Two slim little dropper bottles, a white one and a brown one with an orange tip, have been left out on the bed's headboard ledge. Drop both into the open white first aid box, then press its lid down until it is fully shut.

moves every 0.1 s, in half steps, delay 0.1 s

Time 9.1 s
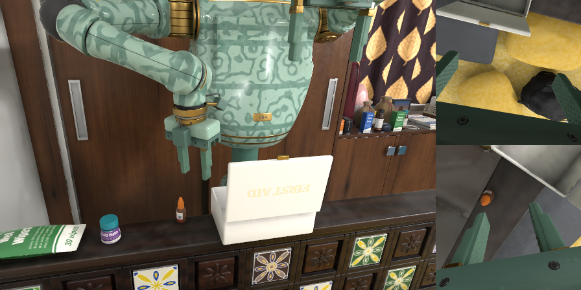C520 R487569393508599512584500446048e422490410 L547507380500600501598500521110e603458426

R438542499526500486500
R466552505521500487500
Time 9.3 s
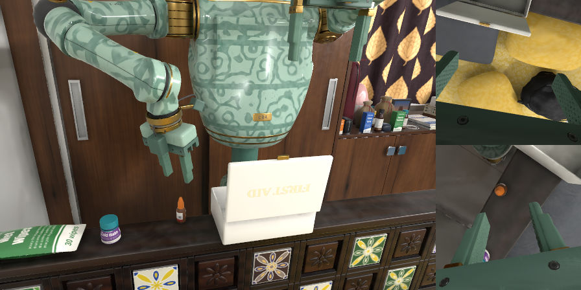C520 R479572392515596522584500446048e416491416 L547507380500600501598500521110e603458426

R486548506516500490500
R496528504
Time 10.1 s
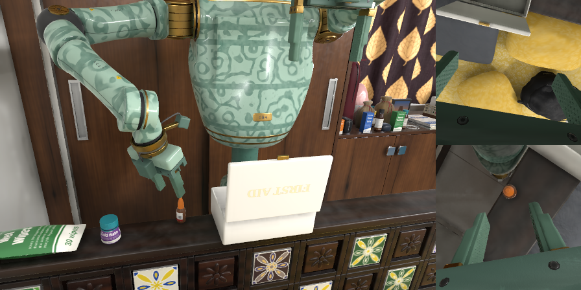C520 R476581393520593531584500446048e416496417 L547507380500600501598500521110e603458426

R518556521
R517558520
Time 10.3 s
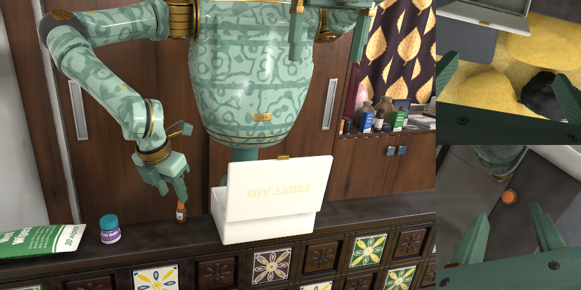C520 R478586395520593532584500446048e417498416 L547507380500600501598500521110e603458426

R514552520
R511544517
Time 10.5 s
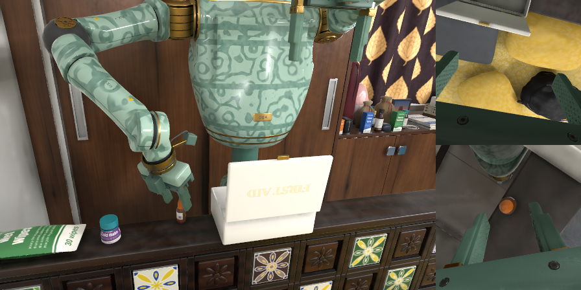C520 R480593397520593532584500446048e419501415 L547507380500600501598500521110e603458426

R508534514
R506526511
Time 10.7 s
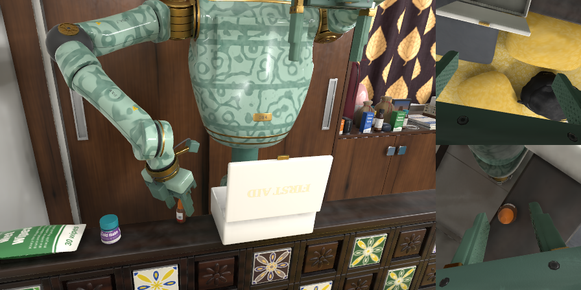C520 R481597399520593532584500446048e420504415 L547507380500600501598500521110e603458426

R503514506
hold
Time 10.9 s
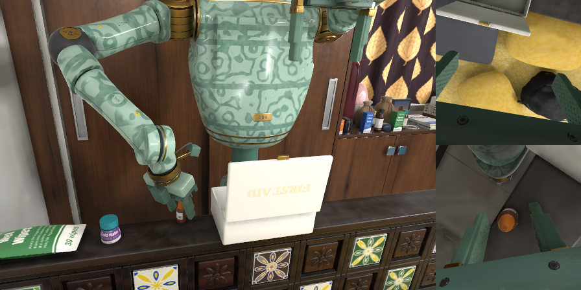C520 R481600400520593532584500446048e421506414 L547507380500600501598500521110e603458426

hold
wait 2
R501498501500500500460
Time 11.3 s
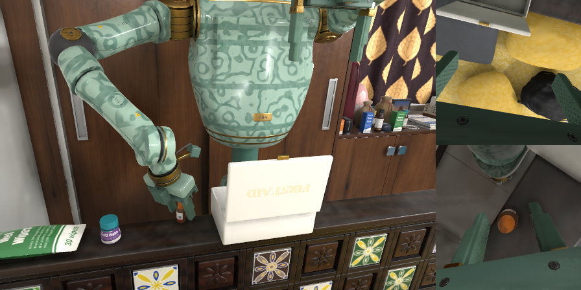C520 R481600400520593531584500446048e421506414 L547507380500600501598500521110e603458426

R501500501500500500460
R500500500500500500464
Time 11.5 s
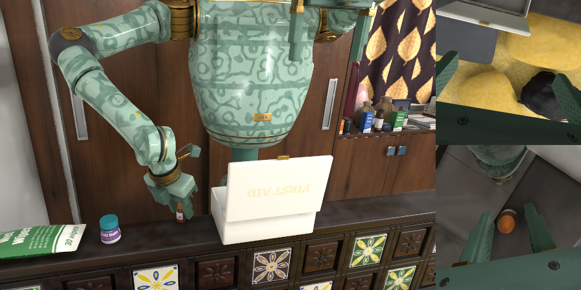C520 R481600400520593532584500446023e421506414 L547507380500600501598500521110e603458426

hold
hold
hold
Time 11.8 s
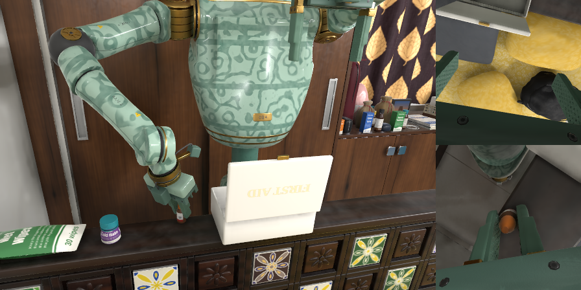C520 R481600400520593532584500446021e421506414 L547507380500600501598500521110e603458426

R501474499491500506500
R506446497483500511500
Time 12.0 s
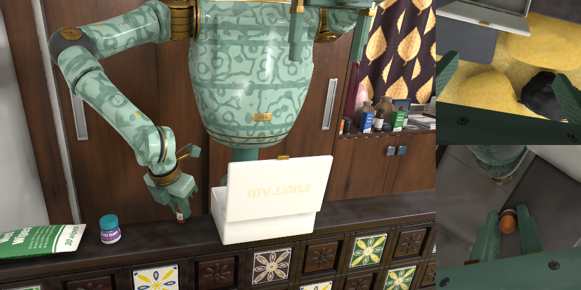C520 R481599400520593531584500446021e421506414 L547507380500600501598500521110e603458426

R518424496477500517500
R535416496473500518500
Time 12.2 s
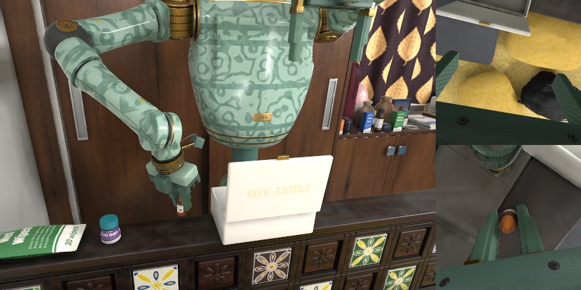C520 R482592399515596524584500446021e419502415 L547507380500600501598500521110e603458426

R558422494472500520500
R574436492472500520500
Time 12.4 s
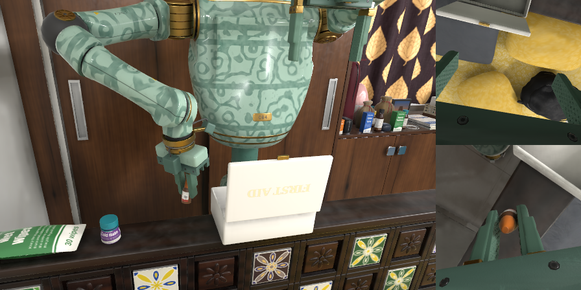C520 R486583399509599513584500446021e420498413 L547507380500600501598499521110e603458426

R586454491469500519500
R595472491469500519500
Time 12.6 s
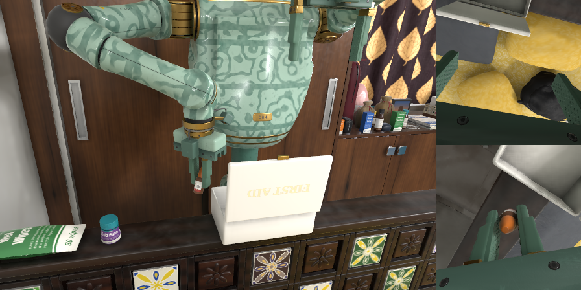C520 R495577397501600503584500446021e426495408 L547507380500600501598499521110e603458426

R595500494469500519500
R589528494469500519500
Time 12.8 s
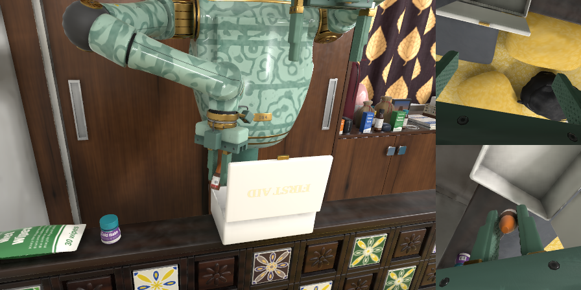C520 R505575396494599491584501446021e437494401 L547507380500600501598499521110e603458426

R565554492470500518500
R540570495473498515500
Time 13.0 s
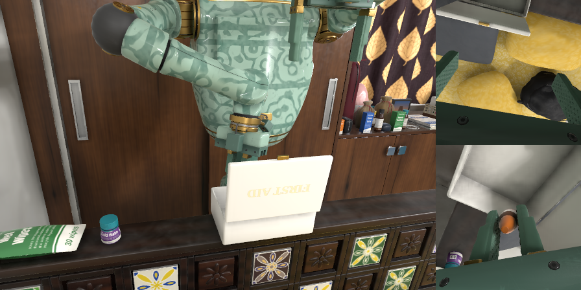C520 R514579396486597480584501446021e453495396 L547507380500600501598499521110e603458426

R518570496476498512500
R506562497480500511500
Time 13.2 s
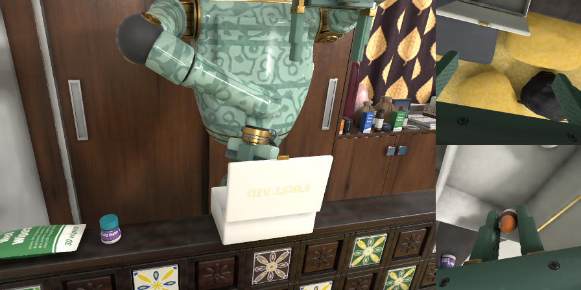C520 R517587395481594471584500446021e464499395 L547507380500600501598500521110e603458426

R501548499486500508500
R499536499490500507500
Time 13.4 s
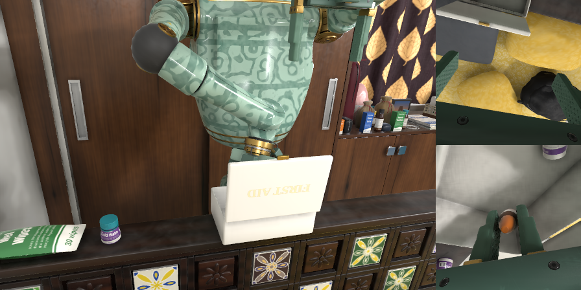C520 R518593395477591465584500446021e470504396 L547507380500600501598499521110e603458426

R499520499
hold
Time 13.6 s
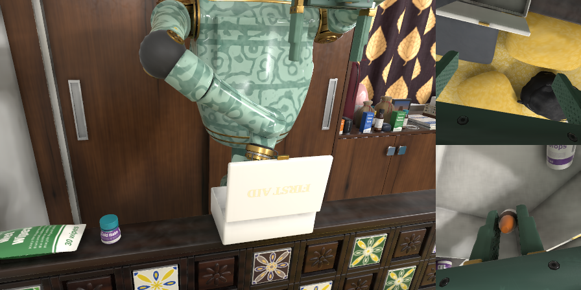C520 R518597394475589462584500446021e474506396 L547507380500600501598500521110e603458426

hold
hold
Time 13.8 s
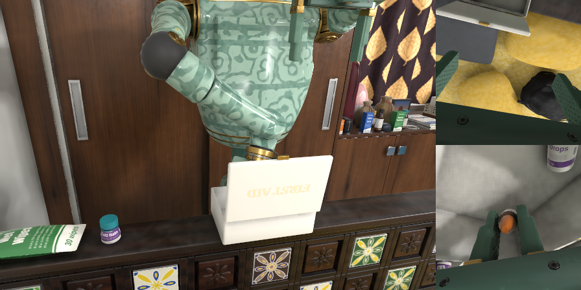C520 R518597394475589462584500446021e474507397 L547507380500600501598500521110e603458426

hold
hold
R499498501499500501527
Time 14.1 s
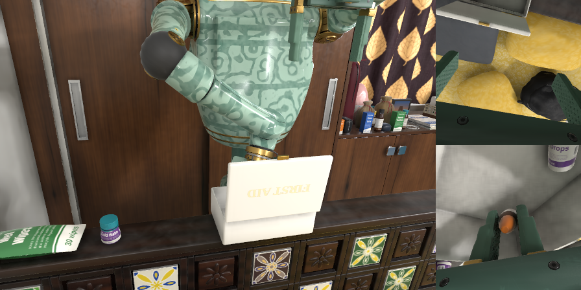C520 R518597394475589462584500446021e474507397 L547507380500600501598500521110e603458426

hold
hold
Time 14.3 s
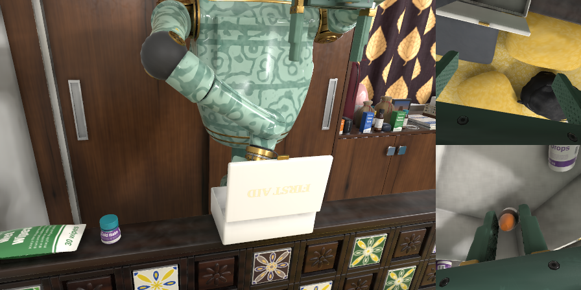C520 R517597394475589462584500446041e474507397 L547507380500600501598500521110e603458426

R501500501
hold
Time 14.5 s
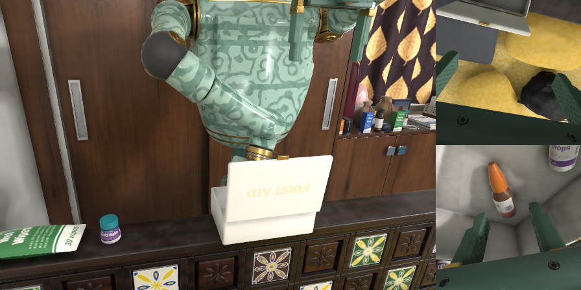C520 R517597394475589462584500446048e475507397 L547507380500600501598500521110e603458426

hold
hold
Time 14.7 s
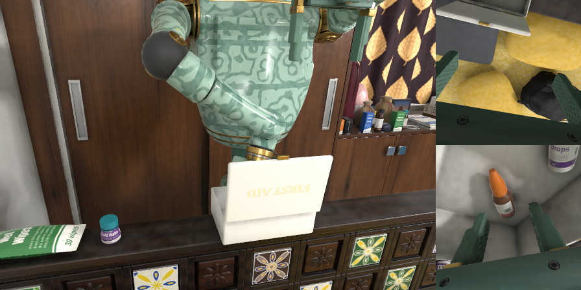C520 R518597394475589462584500446048e475507397 L547507380500600501598500521110e603458426

hold
R497474500501500499500 L487522490500500500460
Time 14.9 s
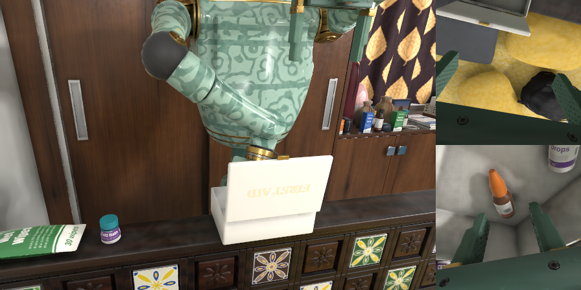C520 R518597394475589462584500446048e475507397 L547507380500600501598500521110e603458426

R492446500503500497500 L472548477500500500460
R479426498507500496500 L462572470500500500460
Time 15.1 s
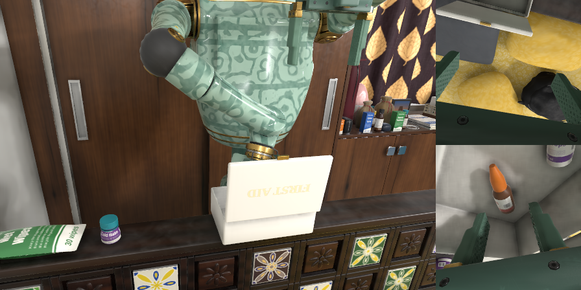C520 R517593394476589462584500446048e474505396 L546510378500600501598500521092e602459425

R463418497513500493500 L459588470500500500460
R443422494516500490500 L465600473497500500460
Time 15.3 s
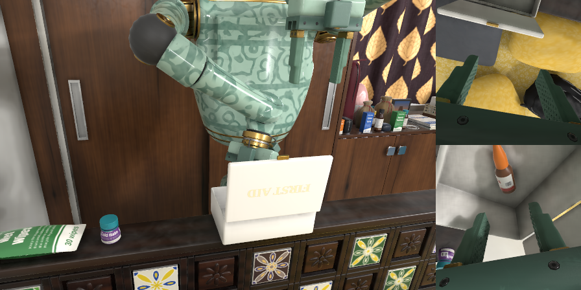C520 R515585394477591465584500446048e470500395 L541518375500600501598499521054e597463423

R428434492516500490540 L473606479497500500461
R415448491516500490540 L480606486
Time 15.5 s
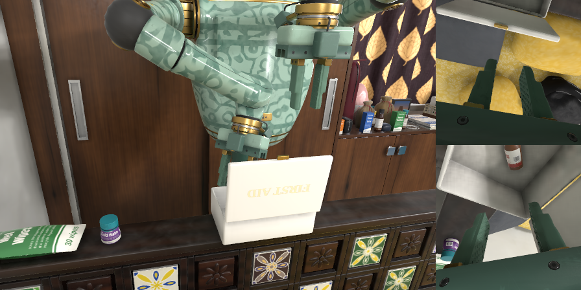C520 R508577393481594470584500446048e460493395 L538529372500600501598499521014e592470421

R408460489516500490540 L487602490
R404472488516500490527 L492590494
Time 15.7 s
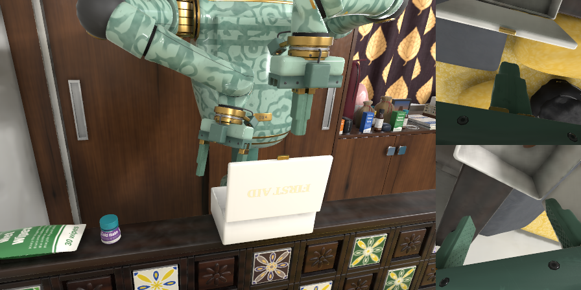C520 R499572392485596475584499447088e447488397 L536541371501600501598499521000e589477420

R404480488514500492500 L496576496
R408488489511500494500 L499560499
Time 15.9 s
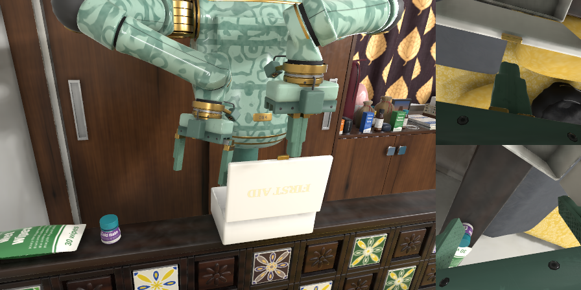C520 R489569391489597481585499447110e433485403 L535550370500600501598499521000e588483420

R418494491507502496500 L500544500
R431496489504502499500 L500524500
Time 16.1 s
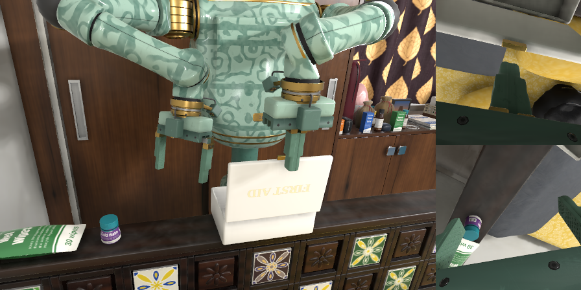C520 R479568389491598484585499447110e422484410 L535556370500600501598499521000e587487420

R445498492
R469498494
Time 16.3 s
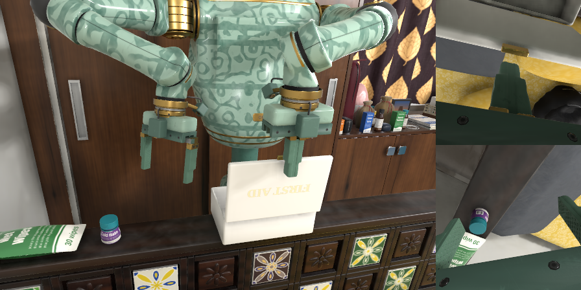C520 R472568388492599485584499446110e416484416 L535558370500600500598500521000e586489420

L501498501
hold
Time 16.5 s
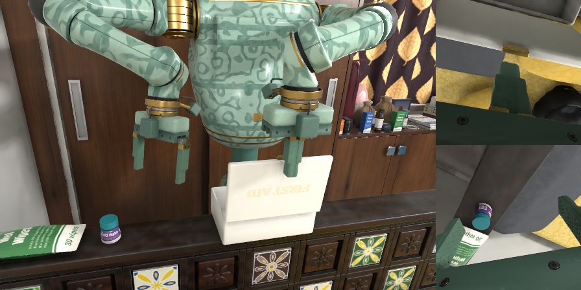C520 R470568388492599485584499446110e413484419 L535558370500600500598500521000e586489420

R501500501
hold
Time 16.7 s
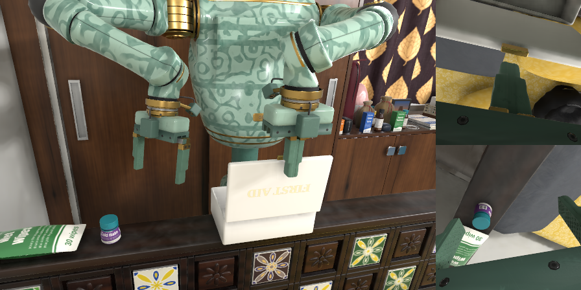C520 R470568388491599485584500446110e413484419 L535558370500600500598500521000e586489420

hold
hold
L500498503e503506500
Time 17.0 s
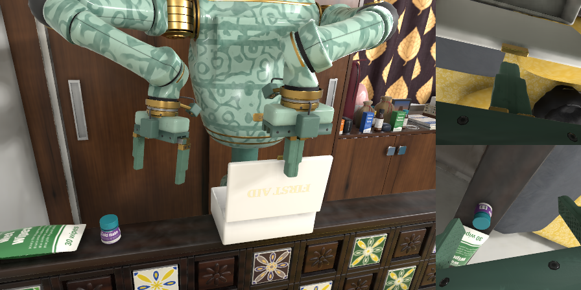C520 R470568388491599485584500446110e413484419 L535558370500600500598500521000e586489420

hold
hold
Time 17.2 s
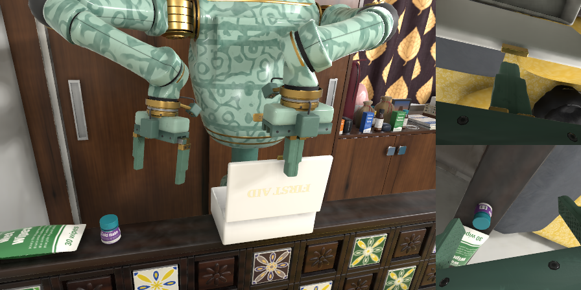C520 R470568388491599486584500446110e413484419 L535558370500600500598500521000e587489420

L500498500
hold
L497500514
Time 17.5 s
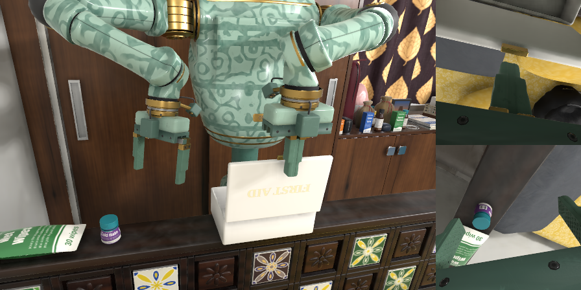C520 R470568388491599485584500446110e413484419 L535558370500600500598500521000e587490420

L493500535
L490500552
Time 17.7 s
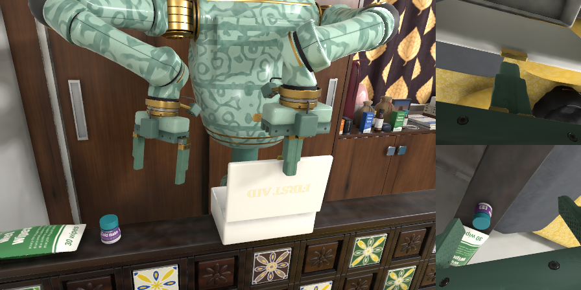C520 R470568388491599485584500446110e413484419 L535558372500600500598500521000e587489420

L485502562
L484506566
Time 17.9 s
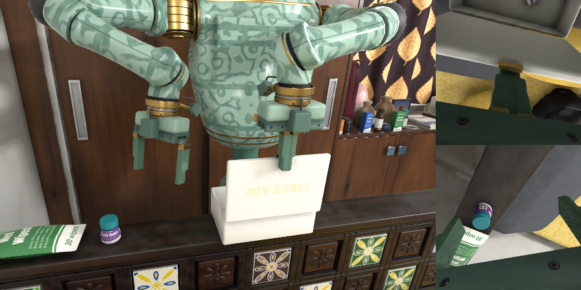C520 R470568388491599485584500446110e413484419 L533558378500600500598500521000e591489420

L485512568500498500500
L485520565
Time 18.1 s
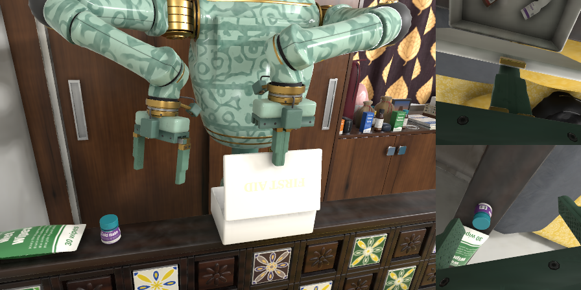C520 R470568388491599485584500446110e413484419 L532559385500600499598500522000e593489420

L487528564
L487536558e510532504
